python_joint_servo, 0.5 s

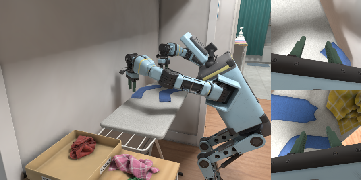R joints 147 38 -88 96 -70 104 -95, 512 -188 1000, -1 0 -100, -42 -91 0, 52. L joints 144 29 -94 62 102 -102 77, 642 248 987, 2 -1 -100, 70 -72 2, 53. Torso joints 286. Base. Camera 169 1583 1466, 30 -90 -33, -95 -32 -1
right.servo_j([2.559, 0.662, -1.534, 1.674, -1.223, 1.810, -1.652])
right.gripper.move(0.052)
left.servo_j([2.512, 0.511, -1.638, 1.076, 1.782, -1.773, 1.349])
left.gripper.move(0.053)
torso.move(0.286)
base.move(0.000, 0.000, 0.000)

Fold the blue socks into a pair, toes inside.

right.servo_j([2.527, 0.591, -1.609, 1.583, -1.267, 1.727, -1.499])
left.servo_j([2.467, 0.323, -1.625, 1.002, 1.782, -1.745, 1.128])
